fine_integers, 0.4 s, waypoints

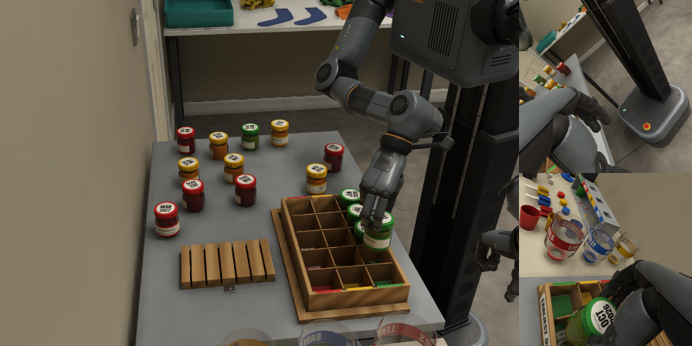R 374 226 157, 1 0 -100, 89 47 0, 47, tips 17 14 124, 26 78 124, 6 77 125, -14 42 57. L 261 441 128, 0 0 -100, 30 95 0, 60, tips 16 -8 124, 27 -85 125, 6 -85 125, -13 -40 67. Camera 956 889 793, -36 -77 -53, -91 42 0
37446,22566,15725,16204,26823,3,4696,1656,1413,12354,2638,7795,12449,560,7722,12455,-1350,4231,5684,26140,44079,12792,4718,31027,-13,5986,1631,-841,12364,2698,-8456,12522,560,-8498,12477,-1312,-4035,6665

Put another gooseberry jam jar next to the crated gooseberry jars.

37373,22570,10856,16173,26803,13,3239,1765,3513,11955,2544,6725,12344,560,6638,12207,-1347,4306,5606,26125,44057,12815,4720,31026,-4,6017,1640,-828,12363,2659,-8481,12520,560,-8519,12480,-1318,-4035,6675
